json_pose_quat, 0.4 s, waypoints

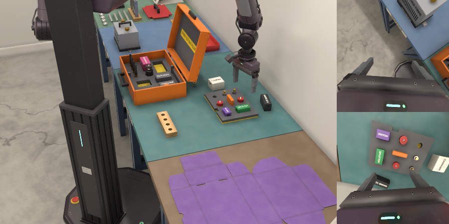R 267 -533 905, 0 0 -100, 51 86 0, 95. L 338 336 970, 34 0 -94, 0 -100 0, 110. Base. Camera -1229 -908 1817, 74 36 -57, 42 -91 -3
{"right": {"position": [0.267, -0.533, 0.905], "rotation": [0.002, 0.266, 0.964, 0.002], "gripper": 0.095}, "left": {"position": [0.338, 0.336, 0.970], "rotation": [0.001, 0.985, -0.001, 0.172], "gripper": 0.110}, "base": [0.000, 0.000, 0.000]}

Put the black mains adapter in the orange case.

{"right": {"position": [0.296, -0.619, 0.890], "rotation": [0.000, 0.472, 0.882, -0.001]}}
